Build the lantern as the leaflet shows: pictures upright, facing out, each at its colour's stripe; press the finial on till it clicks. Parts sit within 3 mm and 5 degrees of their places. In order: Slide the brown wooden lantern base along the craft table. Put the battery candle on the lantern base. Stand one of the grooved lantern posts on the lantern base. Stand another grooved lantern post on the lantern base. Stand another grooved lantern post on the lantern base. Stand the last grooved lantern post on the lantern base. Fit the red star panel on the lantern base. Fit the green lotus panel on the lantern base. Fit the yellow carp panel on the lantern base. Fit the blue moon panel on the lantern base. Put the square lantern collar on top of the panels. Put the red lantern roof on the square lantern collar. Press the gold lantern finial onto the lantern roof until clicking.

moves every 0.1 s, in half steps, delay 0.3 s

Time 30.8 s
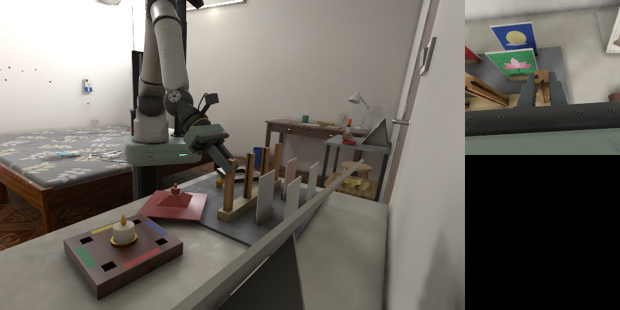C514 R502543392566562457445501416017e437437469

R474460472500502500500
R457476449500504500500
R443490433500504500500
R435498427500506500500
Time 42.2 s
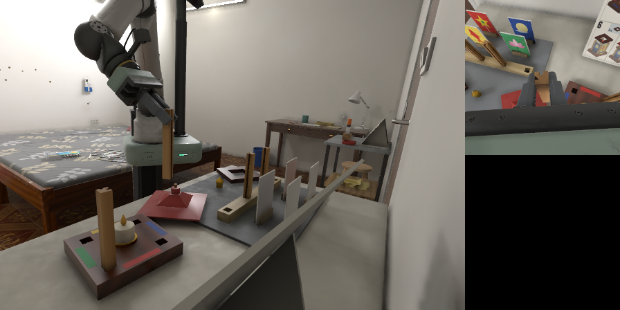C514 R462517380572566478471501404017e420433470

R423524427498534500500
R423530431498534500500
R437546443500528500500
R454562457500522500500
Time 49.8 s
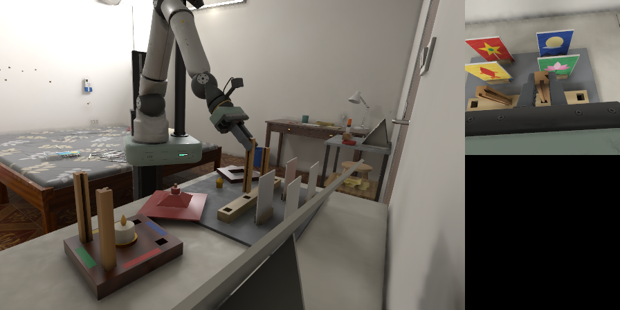C514 R513532410563566458445500417017e437429485

R437500421500506500500
R437500421500506500500
R437500421500506500500
R437500421498506500500
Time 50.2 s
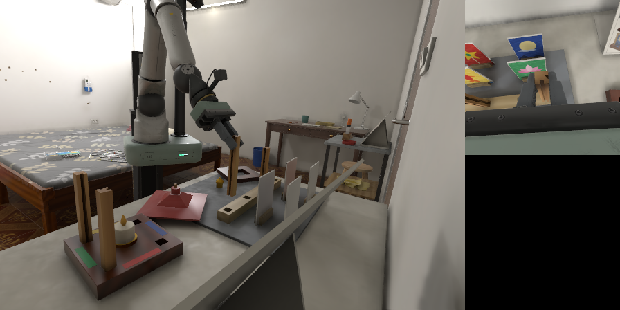C514 R500531394561566456441500419017e433431478

R437500421498506500500
R437498421500506500500
R437498419500506498500
R437502423500506500500
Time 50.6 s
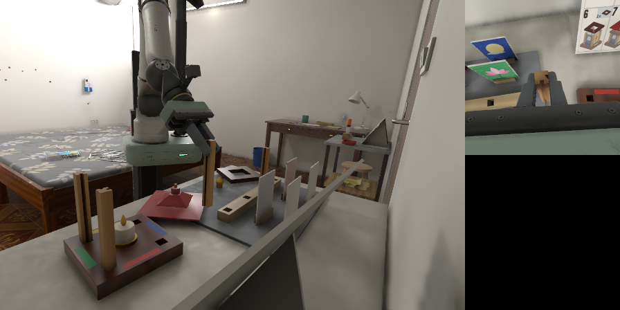C514 R486531377559566453438500422017e430434470

R447510435500506500500
R461518450
R478528470
R490534488498502500500
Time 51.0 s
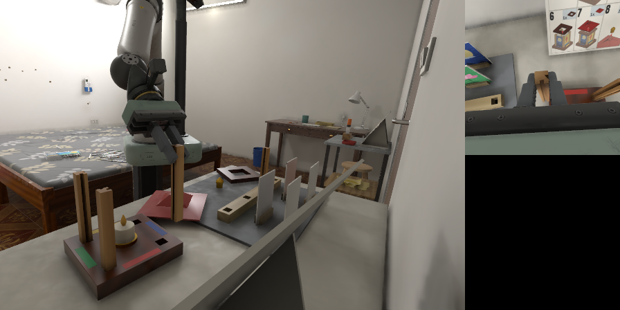C514 R473532360557566451435500424017e428440461

R498524500
hold
hold
hold
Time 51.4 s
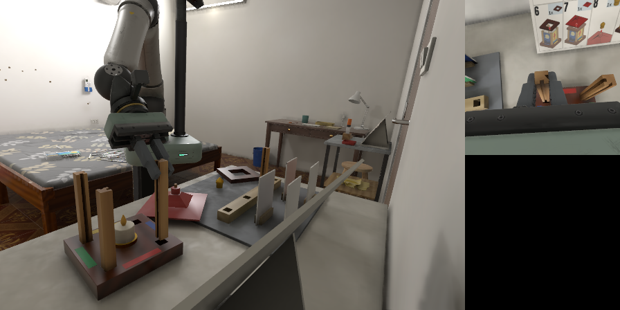C514 R470538356556566450434500425017e427443456

R500502500
R500504500
R500506500
R500510500
R500516500e492506492
R500520500
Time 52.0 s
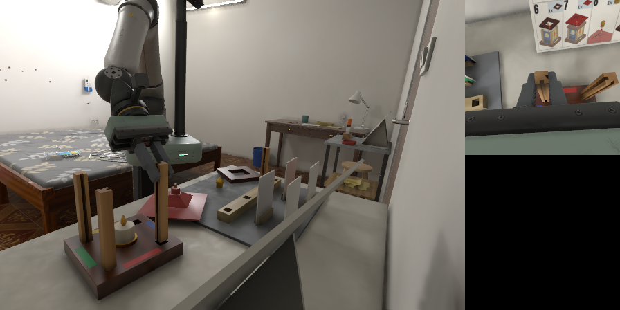C514 R470539357556566450434500425017e427443456

R500522500
R500524500
R498516500
hold
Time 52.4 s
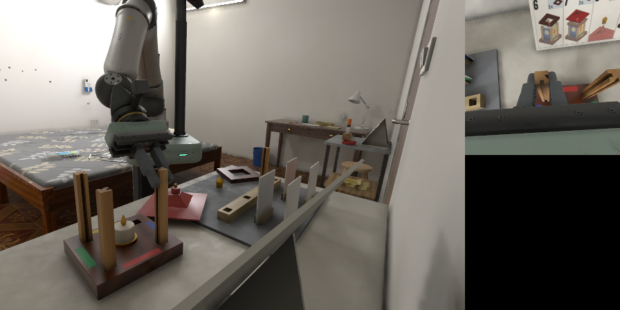C514 R470542357556566450434500425017e426445454

hold
hold
R500502500502500502518
hold
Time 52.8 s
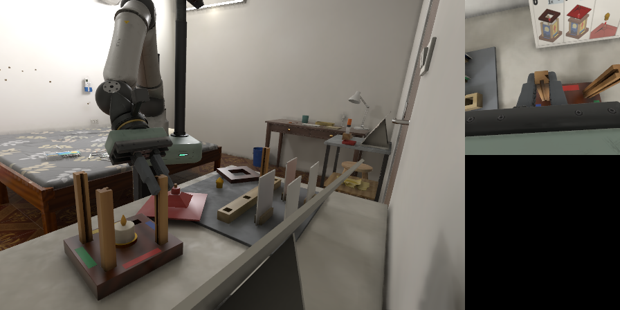C514 R470545357557565450434500425017e426446453

R500500500500500500500
R500500500
R500488500
R500464500
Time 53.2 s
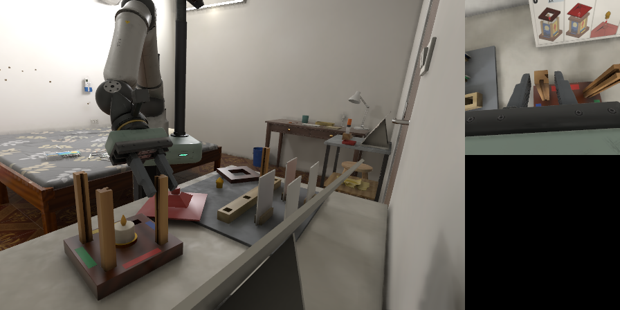C514 R470545357556566450434500425035e426446453

R502442504500502500500
R508430508500506500500
R520442522502512502500
R534468540502522502500
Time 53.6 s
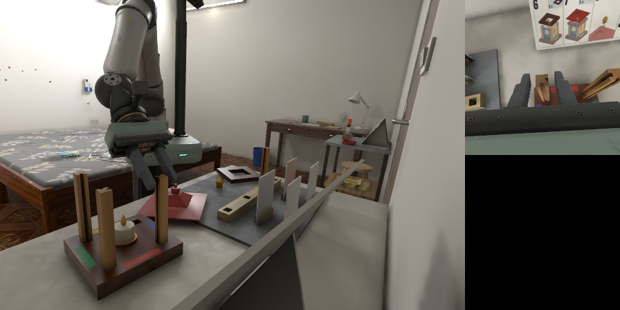C514 R470538357556566450433500425035e426443456

R545490555502530502500
R549498563502536504500
R545500561504534504507
R537502552504528502500
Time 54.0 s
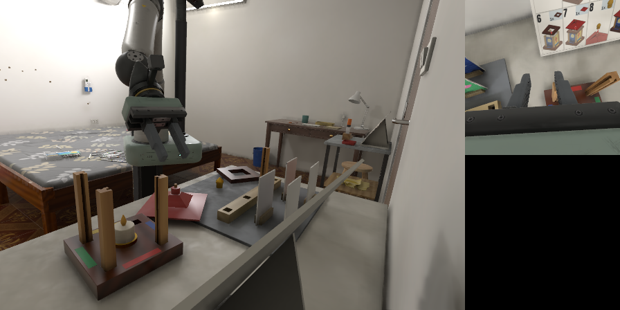C514 R477529365547567443423500437035e430435468

R531502544502524502500
R533500544502522502500
R533500544502524502500
R531500544502526502500
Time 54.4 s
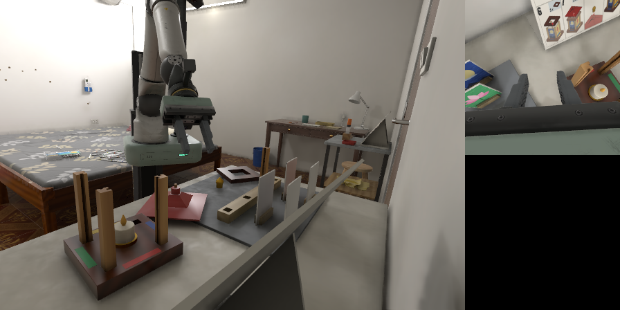C514 R485530376532569435410500456042e440432480

R541498550502526502500e555504559
R541498558504532500500e549506557
R549500567504536502500e543508553
R551500569504538502500
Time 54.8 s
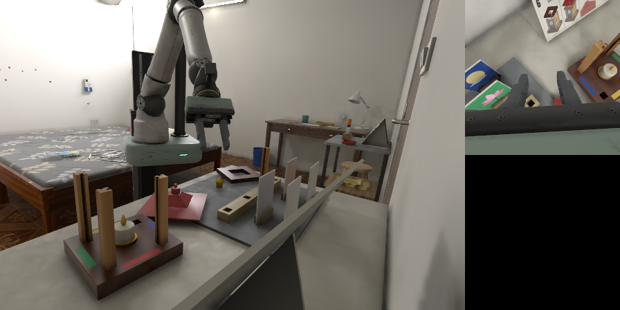C514 R493529387519571432404500474042e453432492

R551498569504538500500
R551498571504538500500
R551500573504536502500
R551500571504536502500
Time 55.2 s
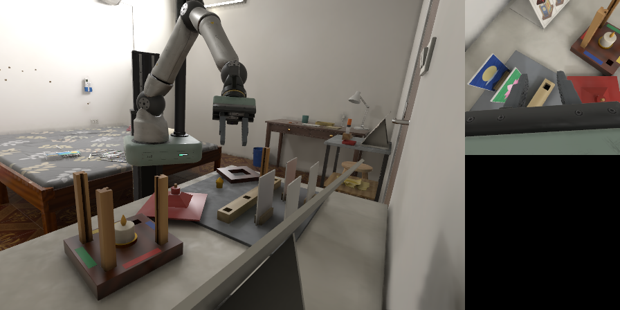C514 R504529402499573432400500502042e461434502

R551500571504538500500
R551500573504538498500
R549500571504536498500
R545502563502532500500e544534519
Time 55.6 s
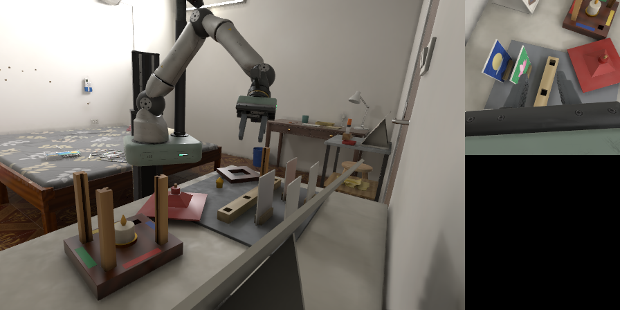C514 R515529418480575437405500530042e469439507

R537510550502526500500e540534516
R524524532502516500500
R510530514502508500500
hold
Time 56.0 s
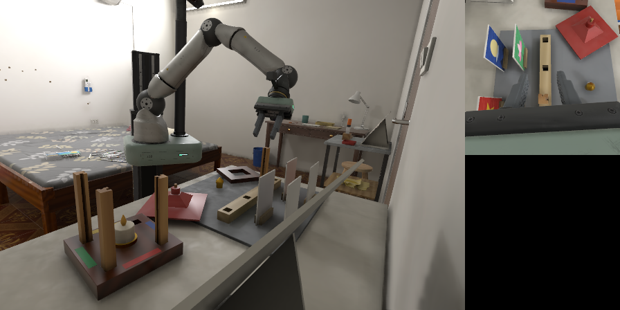C514 R525529432466576445414500552042e478446511

R500504500
hold
hold
R500514500
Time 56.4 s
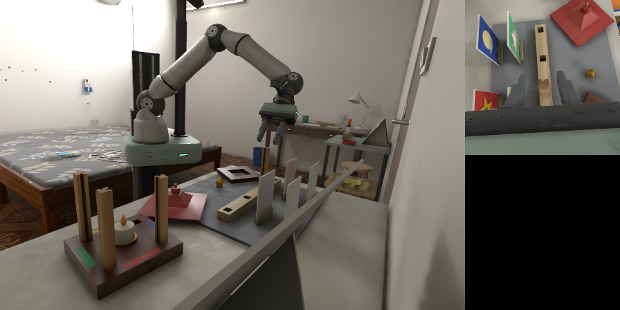C514 R527533434464577447416499555042e481448511

R500528500
R500538500
R498540500
R500536500
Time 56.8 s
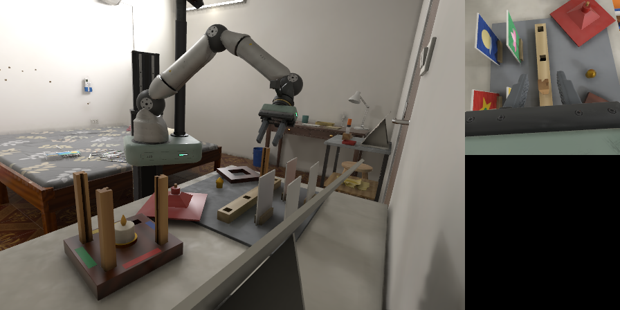C514 R527536434464577447416499555042e482449511

R500528500
R500516500
hold
hold
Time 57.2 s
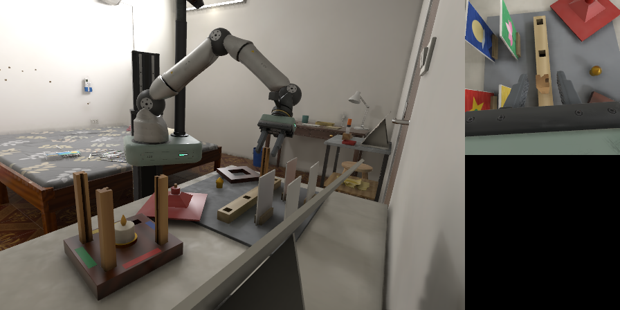C514 R526544434464577447416499555042e485452510

R500498500500500500460
R500498500500500500460
R500500500500500500462
hold
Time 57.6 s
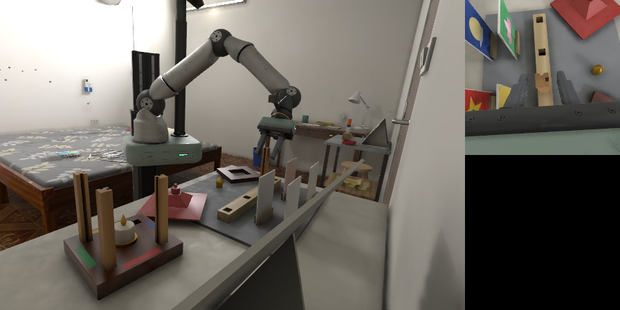C514 R526545434464577447416499555038e485453510

R500496500
R500480500
R500460498
R496444496500498500500
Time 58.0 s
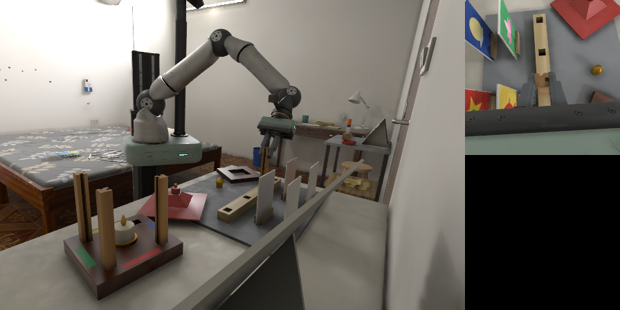C514 R526544434464577447416499555017e485452510

R490442490498494500500
R472458476496486502500
R456478461496476504500e462466506
R445492451494470504500
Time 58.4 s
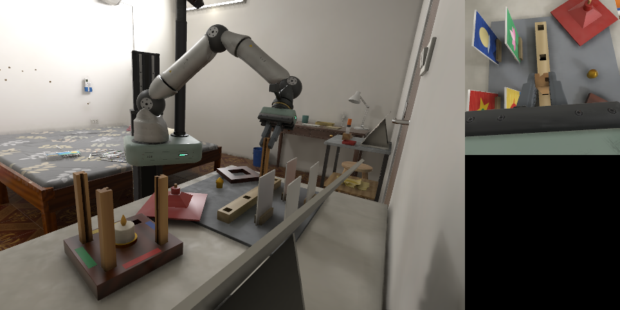C514 R525534432466577446415500553017e480447510

R439496447492468502500
R437498445492466502500
R437498445494464502500
R437498445494464502500
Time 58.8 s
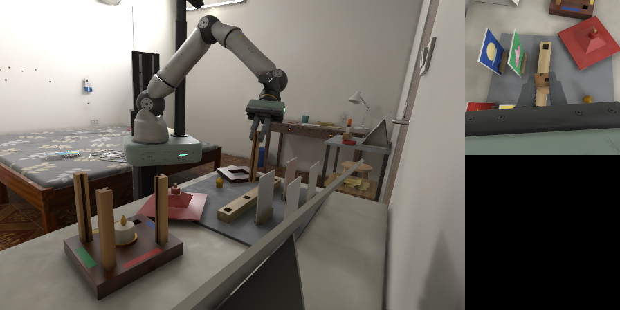C514 R514531422476573436406499534017e470440511

R437498445494466500500
R437498447496466500500e470482498
R437498447496464500500
R437500447498464498500
